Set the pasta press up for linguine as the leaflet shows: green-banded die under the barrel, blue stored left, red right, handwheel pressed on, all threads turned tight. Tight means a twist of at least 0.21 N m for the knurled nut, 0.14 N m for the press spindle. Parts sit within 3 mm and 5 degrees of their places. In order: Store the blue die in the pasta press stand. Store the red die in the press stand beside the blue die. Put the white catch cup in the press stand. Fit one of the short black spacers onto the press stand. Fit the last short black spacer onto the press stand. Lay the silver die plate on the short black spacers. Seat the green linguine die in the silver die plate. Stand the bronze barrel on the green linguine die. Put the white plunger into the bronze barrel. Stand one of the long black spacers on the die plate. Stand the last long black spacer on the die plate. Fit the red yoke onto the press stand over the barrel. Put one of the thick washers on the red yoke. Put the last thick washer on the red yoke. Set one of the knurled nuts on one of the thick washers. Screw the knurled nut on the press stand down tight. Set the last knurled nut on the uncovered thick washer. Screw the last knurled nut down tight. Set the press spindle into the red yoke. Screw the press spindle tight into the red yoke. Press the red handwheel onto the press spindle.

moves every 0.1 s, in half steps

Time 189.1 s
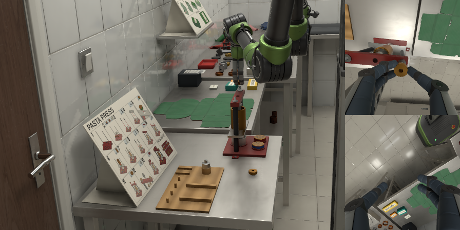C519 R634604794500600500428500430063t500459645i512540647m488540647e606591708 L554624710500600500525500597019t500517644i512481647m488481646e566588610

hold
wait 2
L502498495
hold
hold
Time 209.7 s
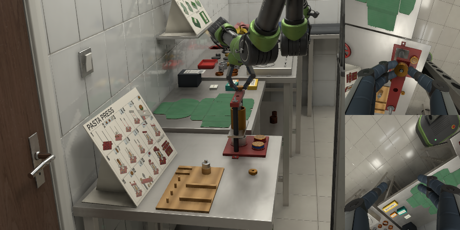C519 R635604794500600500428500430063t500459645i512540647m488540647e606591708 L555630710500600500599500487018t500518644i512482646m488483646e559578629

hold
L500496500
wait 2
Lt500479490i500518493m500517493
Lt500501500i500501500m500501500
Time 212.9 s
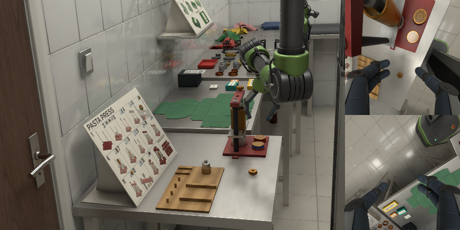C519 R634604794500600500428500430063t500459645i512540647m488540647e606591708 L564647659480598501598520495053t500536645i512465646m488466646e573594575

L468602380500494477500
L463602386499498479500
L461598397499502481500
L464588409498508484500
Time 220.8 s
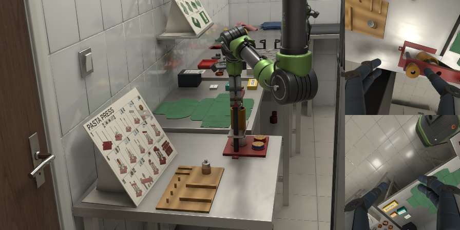C519 R635604794500600500428500430063t500459645i512540647m488540647e606591708 L544629670500600500509500600090t500555646i512447647m488447646e574594574

L500498487
L502498478
L508498471
L519498471
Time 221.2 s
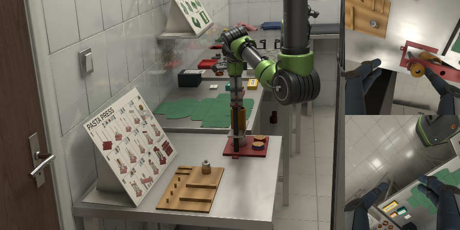C519 R635604794500600500428500430063t500459645i512540647m488540647e606591708 L545629667500600500509500600091t500555646i512447647m488447646e575594572

L527498469
L528500460t500498500
L513500448t500496500
L491502441t500494501
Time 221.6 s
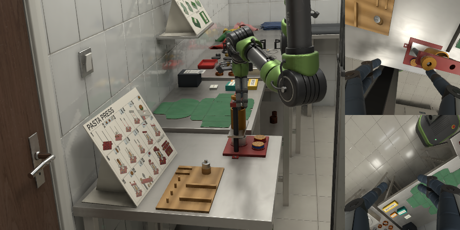C519 R635605794499600500428499430063t500459645i512540647m488540647e606591708 L549629661500600500509500600095t500559645i512447647m488447646e577593565

L465502451t500493501
L443500472t500492501
L436500507t500495500
L449502534t500499500
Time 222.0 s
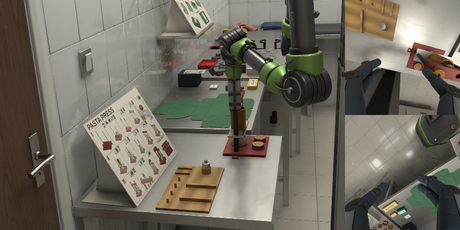C519 R635604794499600500428500430063t500459645i512540647m488540647e606591708 L541629657500600500509500600086t500551646i512447647m488447646e579593565

L479500553500498500500t500502500
L510500554t500505500
L541498540t500506500
L558498519t500507499
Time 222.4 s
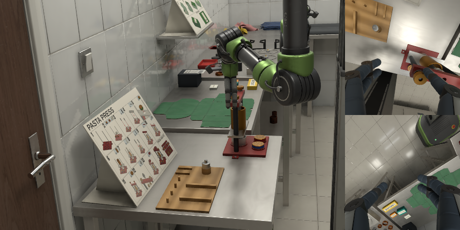C519 R634604794500600500428500430063t500459645i512540647m488540647e606591708 L541629666500600500507500600091t500555646i512447647m488447646e575594572

L563500485t500504499
L550500458
L521500441t500498500
L492502439t500495501
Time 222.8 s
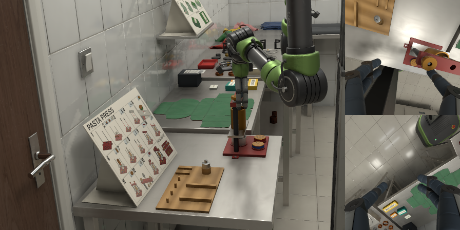C519 R635604794499600500428499430063t500459645i512540647m488540647e606591708 L549629661500600501509499600097t500561644i512447647m488447646e577593565

L462502455t500493501
L440500478t500492502
L433500510t500494501
L448502539
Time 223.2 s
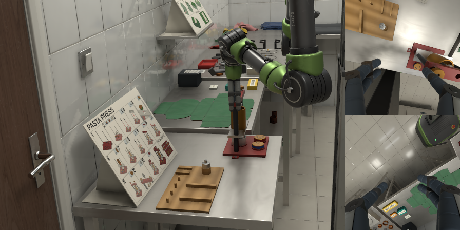C519 R635604794499600500428500430063t500459645i512540647m488540647e606591708 L541629658500600501509499600086t500550646i512447647m488447646e579593565

L482500554t500501500
L514500555t500503500
L543500535t500505500
L560500512
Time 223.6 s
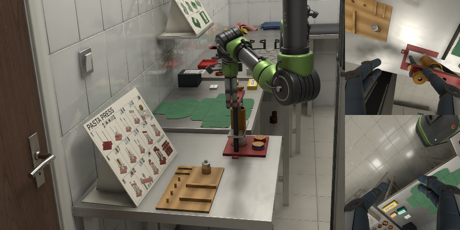C519 R634605794500600500428500430063t500459645i512540647m488540647e606591708 L542629666500600500508500600090t500555646i512447647m488447646e575594572

L562500479t500503499
L547500455
L518500440t500497500
L488502438t500494501
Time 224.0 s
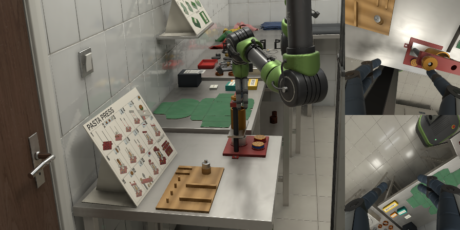C519 R635604794499600500428499430063t500459645i512540647m488540647e606591708 L549629661500600500509499600096t500560644i512447647m488447646e577593565

L458500456t500492501
L439500480t500492501
L435500514t500496500
L453502541
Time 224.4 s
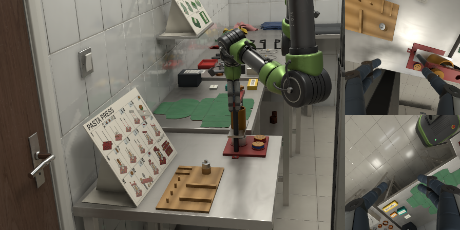C519 R635604794499600500428500430063t500459645i512540647m488540647e606591708 L540630658500600501509499600086t500550646i512447647m488447646e579593565

L486500554t500501500
L520500552t500504500
L546498532t500505500
L562500507t500506500
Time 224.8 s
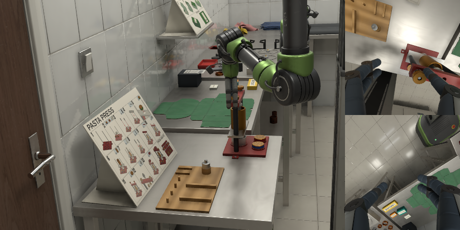C519 R634605794500600500428500430063t500459645i512540647m488540647e606591708 L542630666500600500508500600091t500555645i512447647m488447646e575594572

L562500472
L547500444
L514500430
L482502430t500494501
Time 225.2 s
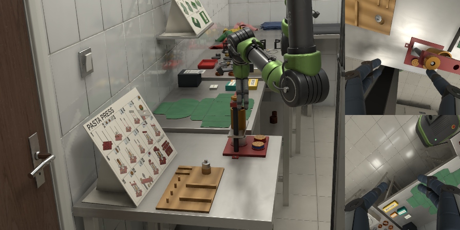C519 R635604794499600500428499430063t500459645i512540647m488540647e606591708 L549630659500600500509500600095t500559645i512447647m488447646e578593564

L452502452t500493501
L434500482t500493501
L439500521t500497500
L458500548t500500499
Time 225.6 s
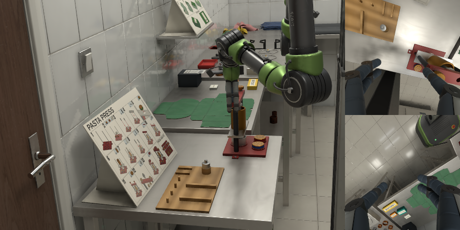C519 R634604794500600500428500430063t500459645i512540647m488540647e606591708 L539630657500600501508499600088t500552646i512447647m488447646e580593565

L489500557t500502500
L515498556t500502500
L536498544
L542498533
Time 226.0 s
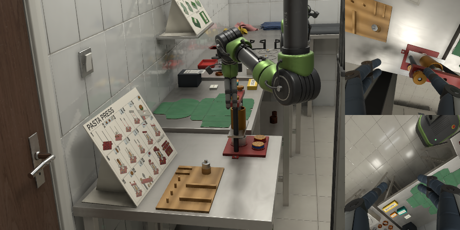C519 R634604794500600500428500430063t500459645i512540647m488540647e606591708 L541630667500600500508500600090t500555646i512447647m488447646e575594572

L533500520
hold
L507500502
hold
hold
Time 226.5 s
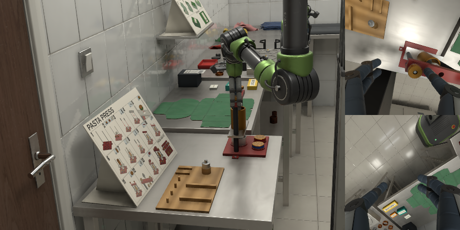C519 R635604794500600500428500430063t500459645i512540647m488540647e606591708 L544630669500600500508500600090t500555646i512447647m488447646e574594573

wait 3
L500498496
L500498494
hold
hold
